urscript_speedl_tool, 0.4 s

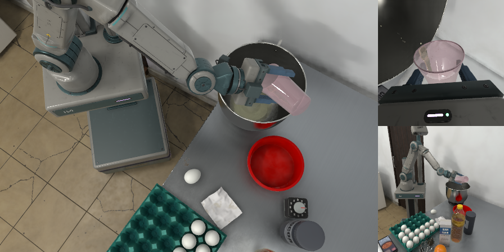R 216 724 324, 95 31 0, 26 -79 55, 71. Camera 1009, -3 96 29, 100 4 0

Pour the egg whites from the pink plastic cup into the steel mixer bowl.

speedl(in_tool([-0.025, -0.022, 0.006, -0.01, 0.00, 0.67]), a=5)
rq_move(95)
